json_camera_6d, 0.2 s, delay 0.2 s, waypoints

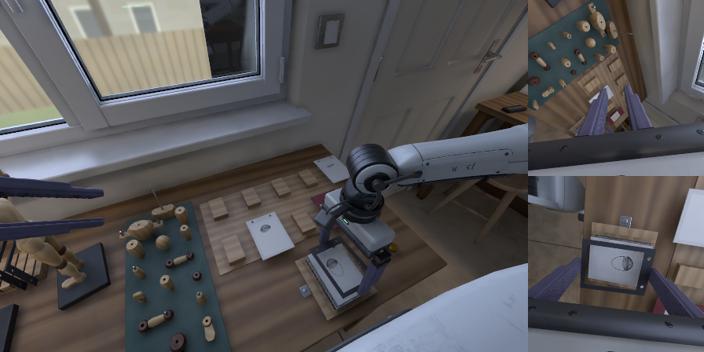R 175 192 497, 5 79 61, -40 -55 73, 123. L -245 45 310, 26 13 96, -13 -98 17, 30. Base. Camera 570, 0 -71 -70
{"right": {"position": [0.175, 0.192, 0.497], "rotation": [-0.915, 0.282, -0.289, -0.401, -0.548, 0.734], "gripper": 0.123}, "left": {"position": [-0.245, 0.045, 0.310], "rotation": [-0.957, 0.171, 0.234, -0.135, -0.977, 0.165], "gripper": 0.030}, "base": [0.000, 0.000, 0.000]}

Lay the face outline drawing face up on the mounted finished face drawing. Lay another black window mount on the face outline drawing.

{"right": {"position": [0.176, 0.194, 0.499], "rotation": [-0.913, 0.273, -0.303, -0.406, -0.548, 0.731], "gripper": 0.120}, "left": {"position": [-0.248, 0.045, 0.310], "rotation": [-0.958, 0.171, 0.230, -0.135, -0.977, 0.167], "gripper": 0.030}, "base": [-0.001, 0.000, 0.000]}
